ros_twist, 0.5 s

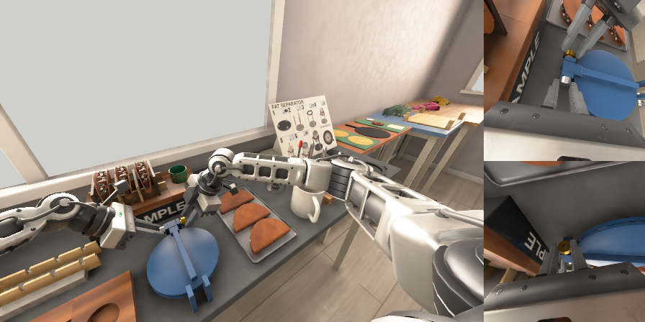R 505 -109 45, 22 48 -85, -96 -2 -27, 24. L 507 -24 39, -6 -71 -70, -99 -2 11, 20. Base. Head -32 30. Camera 115 -48 444, 73 -46 -50, -54 -84 0

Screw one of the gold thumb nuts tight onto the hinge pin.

right_twist: {linear: {x: 0.003, y: 0.001, z: 0.002}, angular: {x: -0.02, y: 0.53, z: 0.01}}
right_gripper: {position: 0.014}
left_twist: {linear: {x: 0.000, y: 0.001, z: 0.000}, angular: {x: 0.03, y: -0.52, z: 0.01}}
left_gripper: {position: 0.026}
cmd_vel: {linear: {x: 0.000, y: 0.000}, angular: {z: 0.000}}
head: {pan: 0.00, tilt: 0.00}
